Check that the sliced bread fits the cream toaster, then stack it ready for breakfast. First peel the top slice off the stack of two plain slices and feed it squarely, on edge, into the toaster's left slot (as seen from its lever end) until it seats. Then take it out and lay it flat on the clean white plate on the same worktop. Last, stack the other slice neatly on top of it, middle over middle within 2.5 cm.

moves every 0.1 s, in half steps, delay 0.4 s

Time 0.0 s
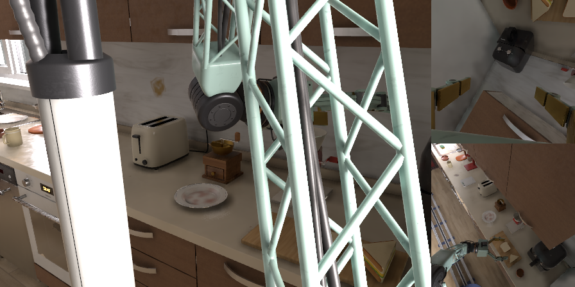C519 R574553445591518538458537583176e510436354

hold
B500501500
B500505500
B500510500
B500514500
B500519500
B500524500
B500528500
B500532500
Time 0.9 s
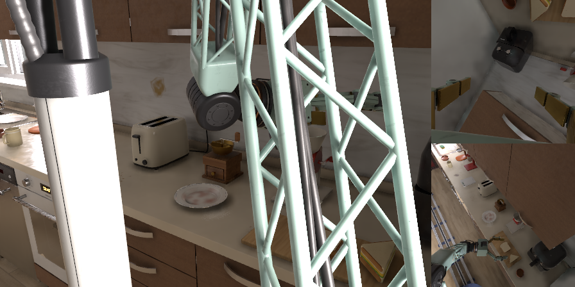C519 R571553446590518539457537583176e507435356

B500536500
B500541500
B500544500
B500548500
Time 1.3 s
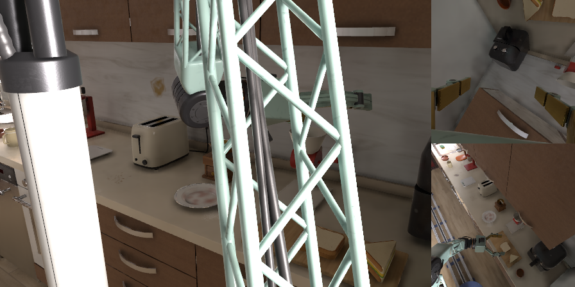C519 R563553453590518538457537583176e497436363

B500551500
B500554500
B500557501
B500560501
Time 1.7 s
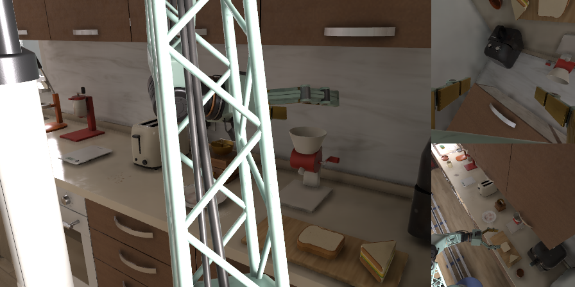C519 R548553463590518538457537583176e482436374

B500563500
B500564500
B500566500
B500568500
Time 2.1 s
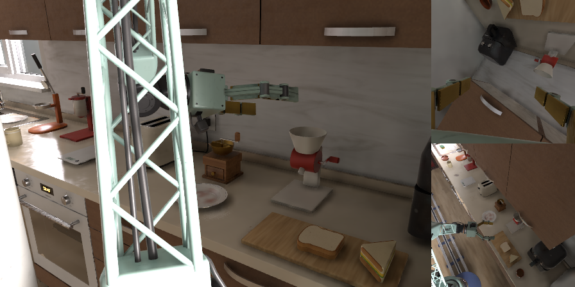C519 R528553478590518539457537583176e462435388

B500569500
B500570500
B500570500
B500570500
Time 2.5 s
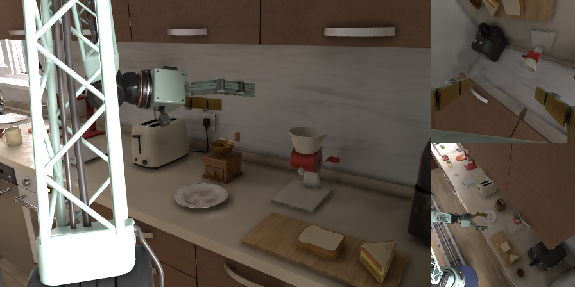C519 R505553494590518539457537583176e438435405

B500570500
B500570500
B500569501
B501568501
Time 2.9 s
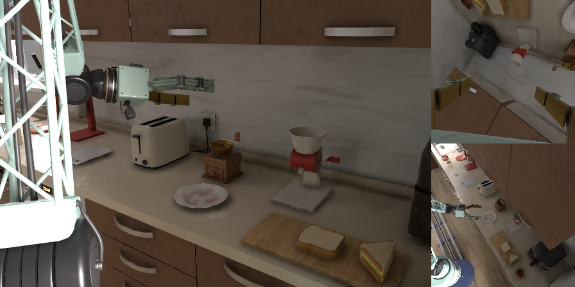C519 R479553512590518538457537583176e413436423

B501567500
B500565500
B500563500
B500561500
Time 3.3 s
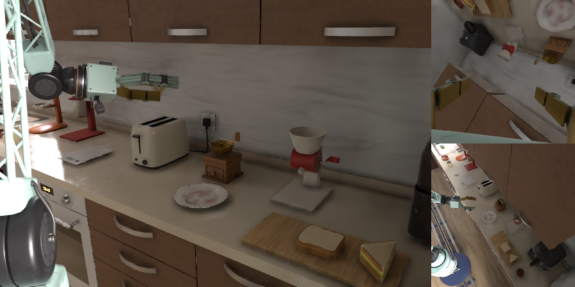C519 R455553530590518539457537583176e388436441

B500558500
B500556500
B500553500
B500549500
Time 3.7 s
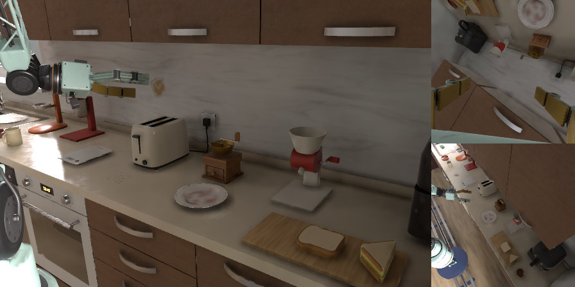C519 R432553547590518539457537583176e366436457

B500545500
B500542500
B500538500
B500534500
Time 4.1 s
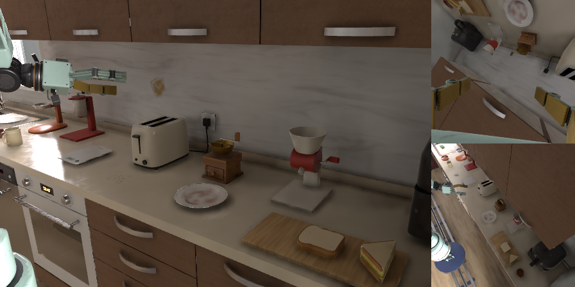C519 R412553561590518538457537583176e347436471

B500529500
B501525500
B500521500
B499516500
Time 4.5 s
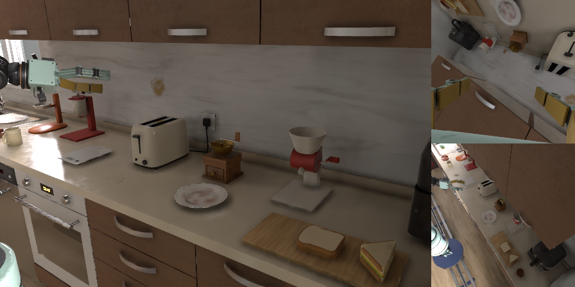C519 R397553571591518538458537583176e333436481

B500511501
B501506500
hold
hold
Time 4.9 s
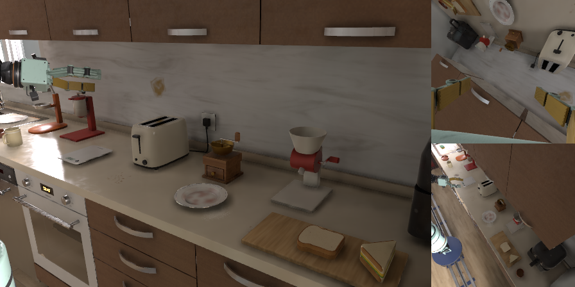C519 R389553577591518538458537583176e325436487

hold
hold
hold
hold
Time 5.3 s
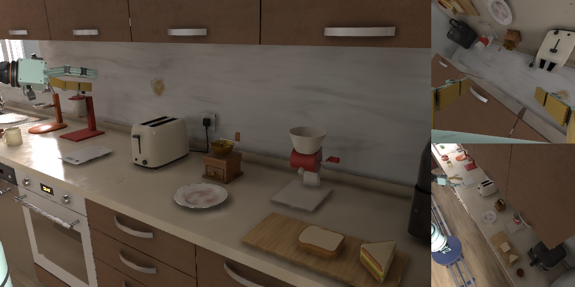C519 R387553579591518538458537583176e324436488

R509504494501506506500
R522508488504512511500
R533512481508518519500
R537516479509522523497
R538516476509522525500
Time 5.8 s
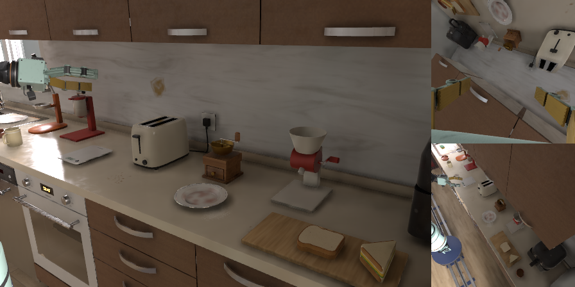C519 R388553578591519538458536583176e324435487

R541516478509524525496
R540516476509524527500
R539516478511524526500
R538514474513524526500
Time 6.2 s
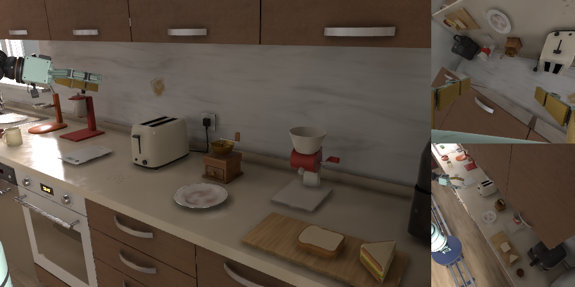C519 R395556574592529527466526590175e329434484

R538516476513524524500
R538516476513524524500
R539516478515522524497
R538514476515522524500
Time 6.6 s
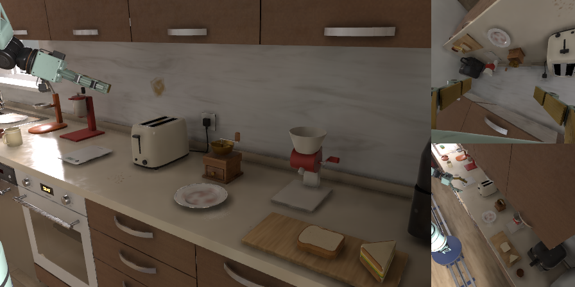C519 R404559569588545513479512597172e335432480

R537514479517524523496
R537514479516524521500
R537514479516524521500
R538514476516524521500
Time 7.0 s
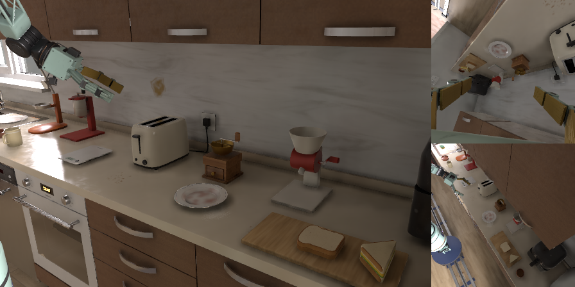C519 R412563564581559503496499600172e340431476

R539516478518524519500
R537516479518524519500
R537514479518524519497
R538514476520524517500
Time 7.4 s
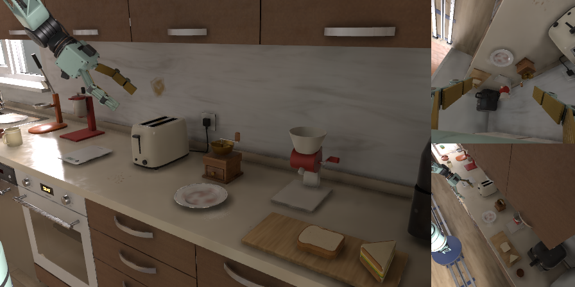C519 R420566559570572497517488598168e346430472

R540514476520524517496
R538514476520524517500
R539514478519526515500
R539514478521526512500
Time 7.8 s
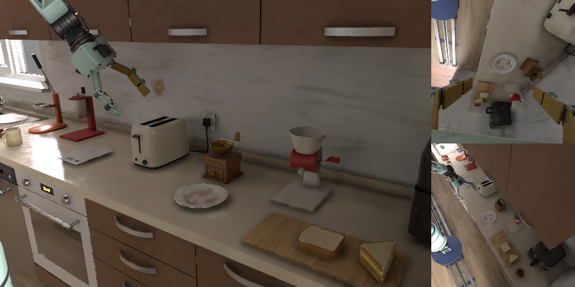C519 R429570554558582495538479590166e351430468

R541516478521526512497
R540516476521526512500
R538516476521526512500
R540514476521526512500
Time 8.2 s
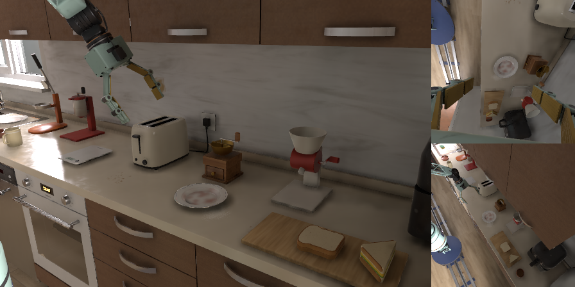C519 R437573549547588498557472577164e356429465

R542514476520526510500
R542516477520526508500
R540516476520528508497
R540516476520528508500
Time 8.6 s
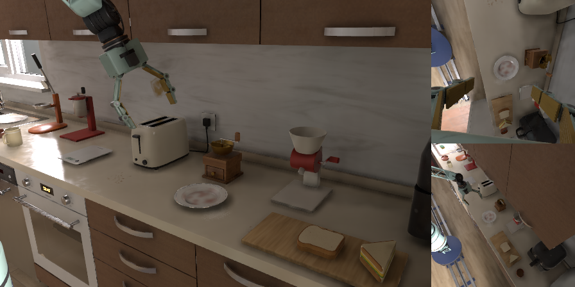C519 R446577544537593504575468558161e361429462

R542516476520528506496
R544516475519528504500
R544516475519528504500
R544518475519530504500
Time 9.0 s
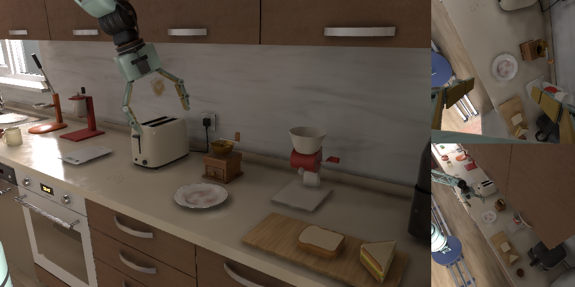C519 R455581539531594511587467536158e366430460

R544518475519530504500
R546516473519530502500
R548516472518530500496
R548516472518530500500
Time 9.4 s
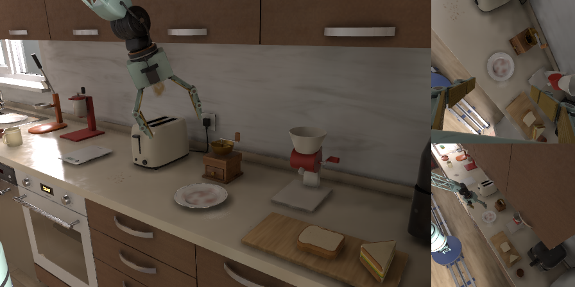C519 R465584534529594518594469510156e372430458

R548518472516532501495
R547520470516532499500
R550520472516532499500
R551518470516532499500
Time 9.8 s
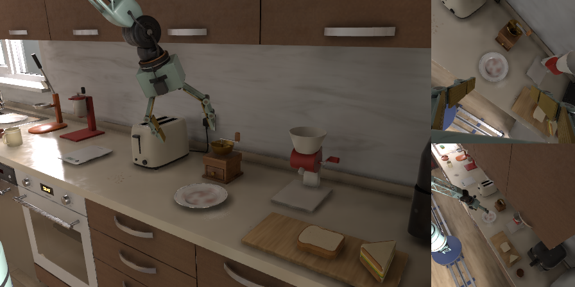C519 R475588528531592525595472484156e378432456

R551520470514532497497
R551520470511534496500
R553522469511534496500
R555524467511534496500
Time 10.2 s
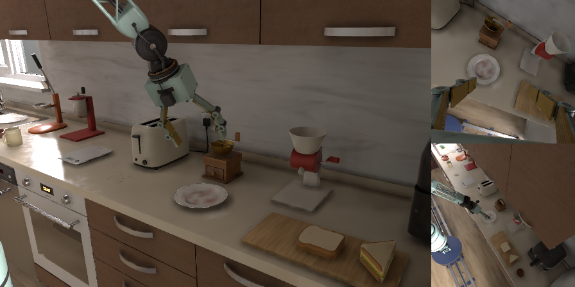C519 R486592522537589529588478458151e384433456

R554524465511534494497
R547520470509530494500
R541520472507526495500
R543520471505526495500
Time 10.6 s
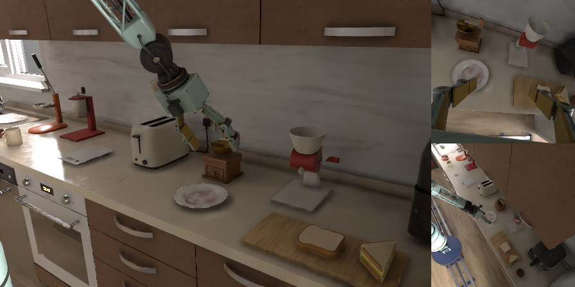C519 R498597515544585527574482435148e392436457

R549522470505532493500
R555524467505536493497
R557526467505536493500
R557524467505536493500
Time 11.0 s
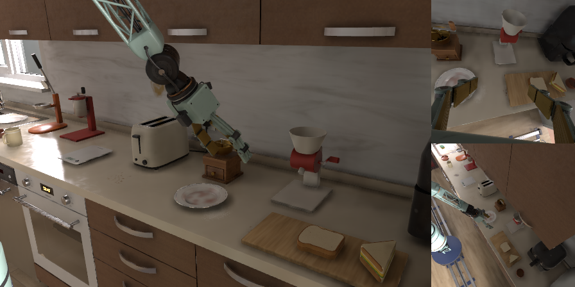C519 R508601509552582523557487419145e399439458

R559522468502536491500
R559524468502536491497
R559522468502536491500
R559520468500536492500
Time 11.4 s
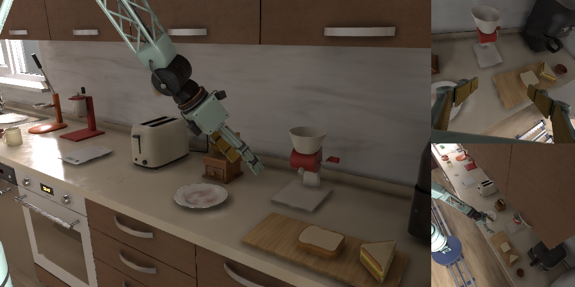C519 R520606502559580513534490407142e408444462

R557522471500536492500
R557522471500536490497
R557520471500536490500
R556520473500536492500
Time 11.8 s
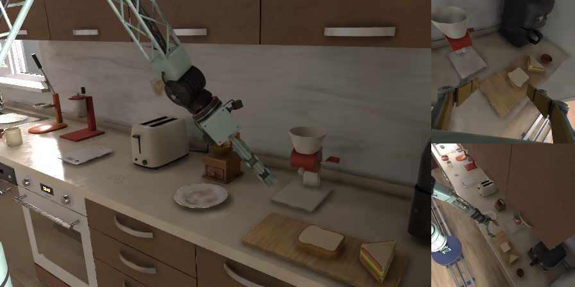C519 R533611494564577499507492401139e418451467

R555520471500536492500
R556520473500536492497
R556520473500536492500
R554522473502534491500
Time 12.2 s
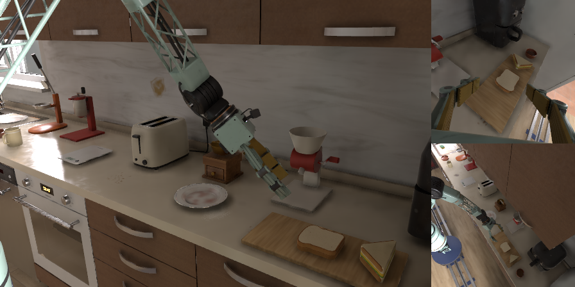C519 R546615486565574482480494402136e428459472

R552532474503530493500
R546538475501522494500
R533540483499512494500
R520532490
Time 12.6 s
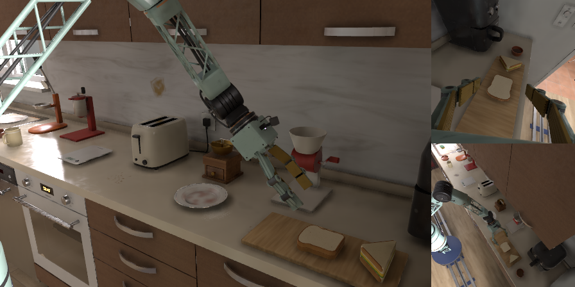C519 R558620479560572466453497412133e440470476

R510516498
hold
hold
hold
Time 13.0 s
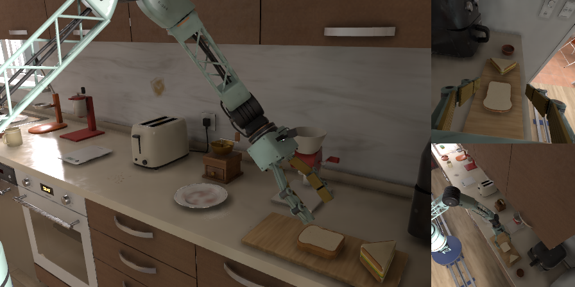C519 R566629474556571458441499420133e449479478

hold
R506524499
R511548496
R513562495
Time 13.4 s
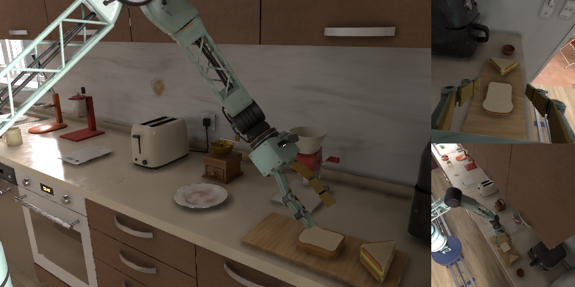C519 R567630474557571458441500419133e449480479

R507556497
R504552499
R500554498
R492542491
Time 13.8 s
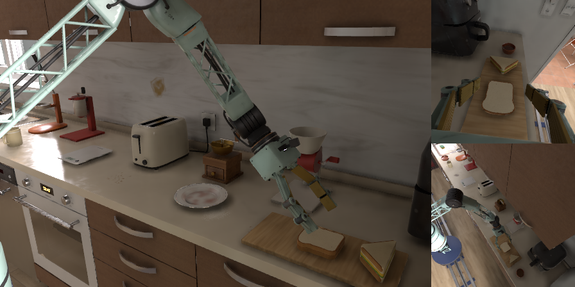C519 R568637473557571458441499419133e454485480

R486530482
R481514473
R477506466
R474500462
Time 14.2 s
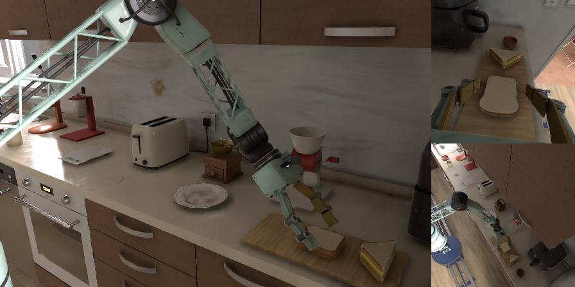C519 R569648473557570458441499419133e459492481

R474500462
R475500466500500502500
R481498473
R491492487
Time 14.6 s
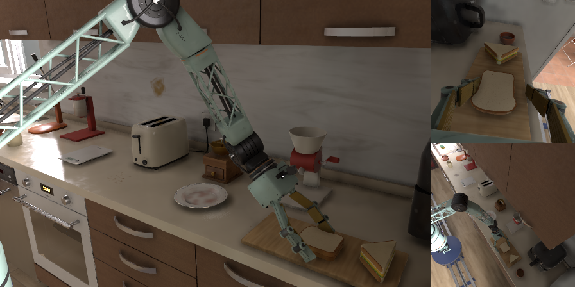C519 R564651467558570459442500419134e459490478

R502488502
R500484500
R494486491
R486492480
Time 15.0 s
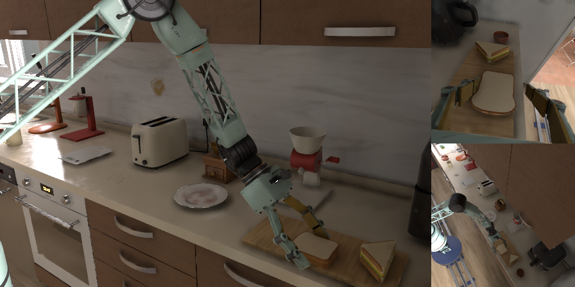C519 R560651460558571459442501418133e457487474

R481498475
R481498475
R486496480
R497488494
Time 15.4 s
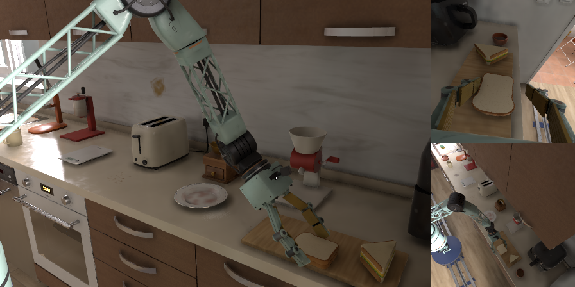C519 R559648459558571459442500419133e456485473

R505478505
R506468509
R505466507
R503476504
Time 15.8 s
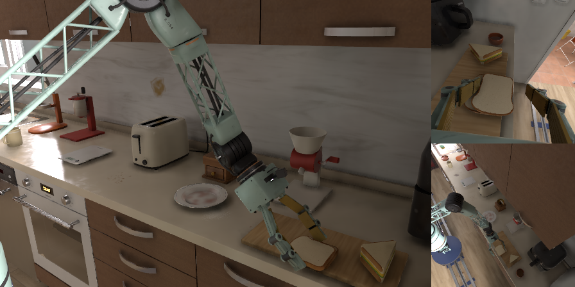C519 R556647455558571459442500418133e455482471

hold
hold
R500502500
R500500500502500498496
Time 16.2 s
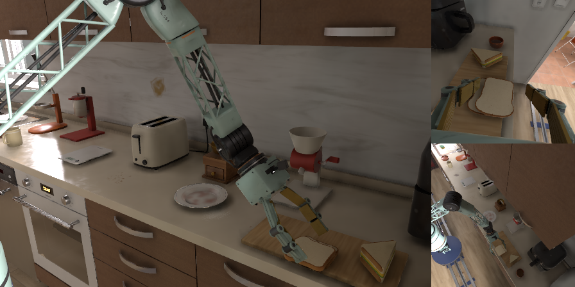C519 R557640456557571459442500419133e451479470

R498496498505502495500
R497492494513504491491
R496488491520506486500
R493486487523506481493
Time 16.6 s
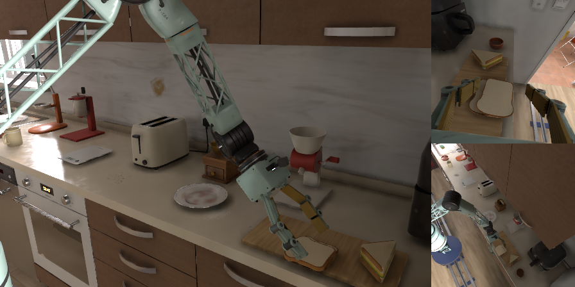C519 R557640456558571459442500419133e451479470

R491486485526506479500
R489488486528504478489
R487492486527502481500
R485496487525500481488
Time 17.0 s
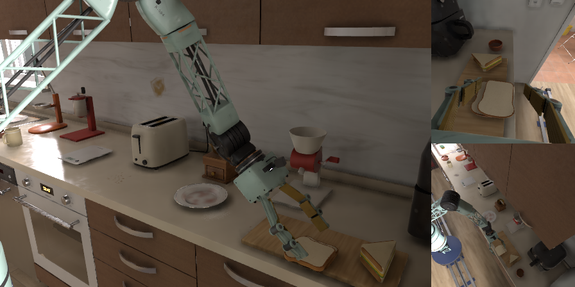C519 R556638455562570464439514422121e449475466

R485498487526500479500
R483502485528500478485
R483506485528498476500
R483512485528498476482
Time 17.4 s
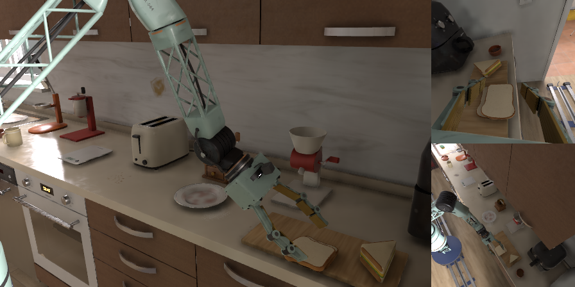C519 R553636452572565475441538429104e448472459

R485518487528498476500
R485520485526500477480
R485524487528500476500
R488530488528498474481
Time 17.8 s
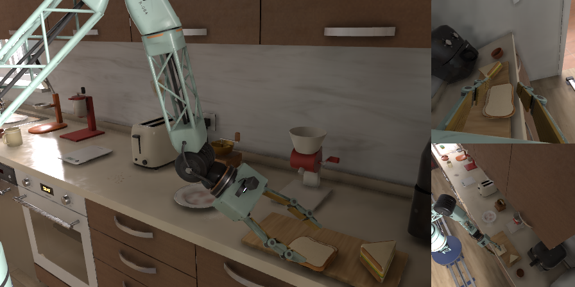C519 R549636449582556488449561439080e453475452

R490532490526498475500
R490532492522498477500
R500532502515500483500
R512534512
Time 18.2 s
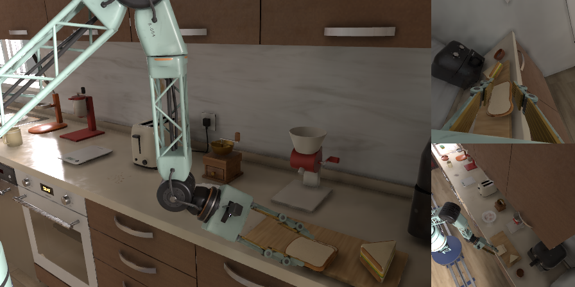C519 R545641446590544498460580455051e466488446

R520526521
R521510522
R519498523
R516492519500500500488
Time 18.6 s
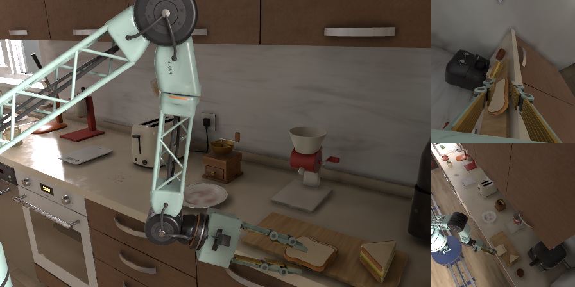C519 R545648446595532504471590467042e476504445

R508488509
R500488500500500500466
R495496495
R495508493
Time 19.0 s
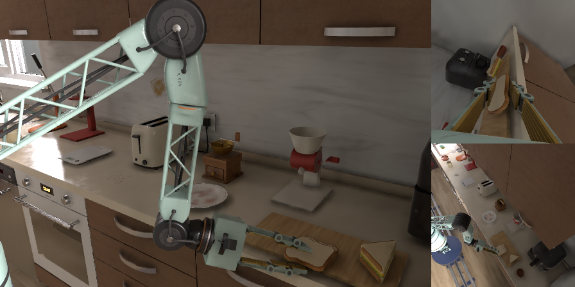C519 R549650451595531504472590466042e477505449

R497510494
hold
hold
R502490502493500505500
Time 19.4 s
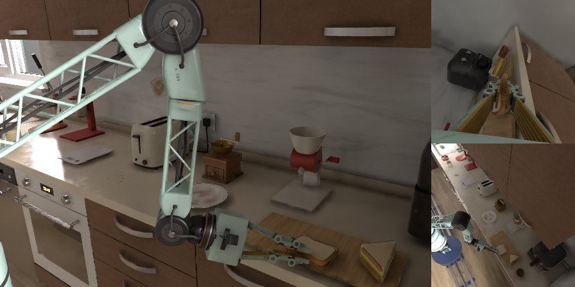C519 R549648451595531504472590467007e476505449

R505480505486500511500
R506470509481500518500
R508470511478500521500
R509466515476500523500
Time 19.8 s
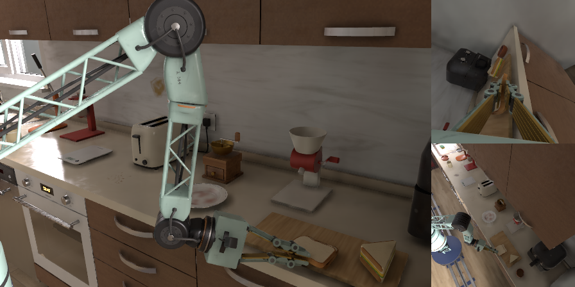C519 R549649451595531504472590466007e476504449

R511464516476502523500
R514464518476502523500
R516464521476502523500
R517468523476502523500
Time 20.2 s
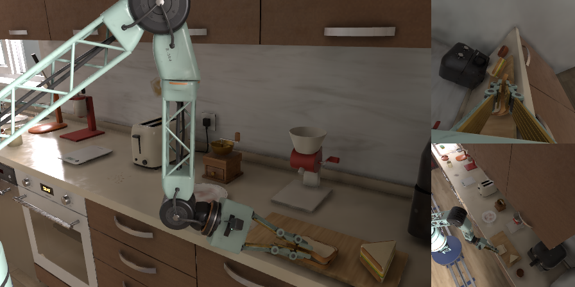C519 R550643452591542499463580453007e464488453

R517470525476502521500
R521476526476502521500
R521478526478502521500
R517474523479502520500
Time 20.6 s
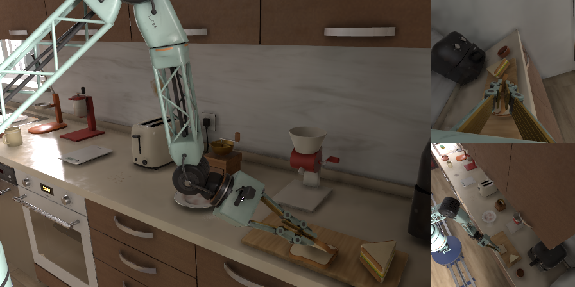C519 R554636456584554490452563440007e452475458

R514468518479502518500
R509460517481500516500
R501450516481498516500
R497440515480498514500
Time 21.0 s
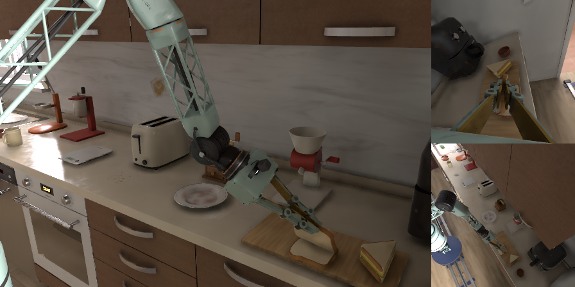C519 R558630462575563479443544430007e445470464

R481444530482494512500
R457452553485488509500
R436456569491482504500
R429464577494480503500
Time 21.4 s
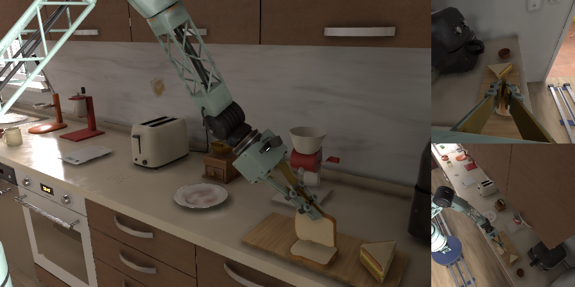C519 R560620466567568470440526425007e439466467

R427470575496480503500
R427470575496480503500
R427470577496478503500
R425472578496478503500
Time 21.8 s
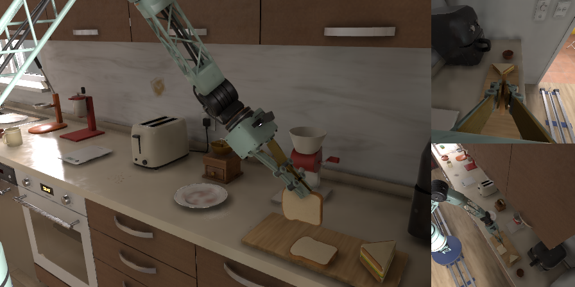C519 R549610478566569471447516417007e426457472

R425472576496480503500
R427472575496480503500
R427472577497478505500
R427470577499478504500
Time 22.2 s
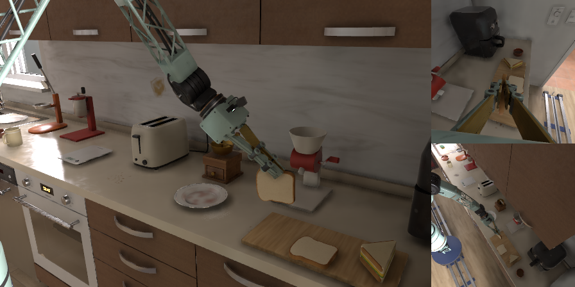C519 R534603495570569480461513409007e412450476

R425472578498478502500
R425472578496478503500
R425474578496478503500
R425476576499478504500
